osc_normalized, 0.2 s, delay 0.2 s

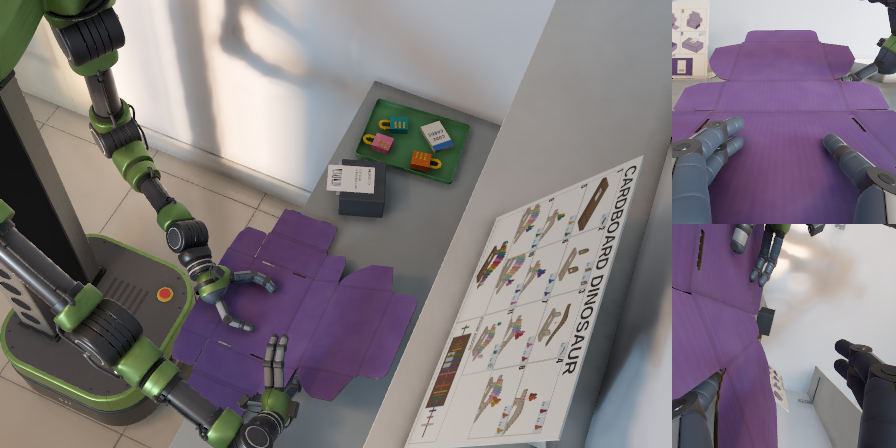R 697 -112 882, -21 98 4, -34 -11 93, 115, tips 0 -69 144, 12 63 147, -12 63 147. L 567 -7 799, 98 1 -21, -1 -100 -10, 87, tips 0 52 145, 12 -51 147, -12 -52 147. Base. Camera 998 -696 2471, -18 49 -85, 91 40 4

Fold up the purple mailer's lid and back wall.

[-0.050, -0.017, 0.065, 0.036, 0.033, 0.025, -1.00, 0.000, -0.022, -0.002, 0.000, 0.026, -0.001, 0.000, 0.026, -0.001, 0.000, 0.000, 0.000, 0.000, 0.000, 0.000, -0.37, 0.000, 0.000, 0.000, 0.000, 0.000, 0.000, 0.000, 0.010, -0.001, 0.000, 0.000, 0.000]
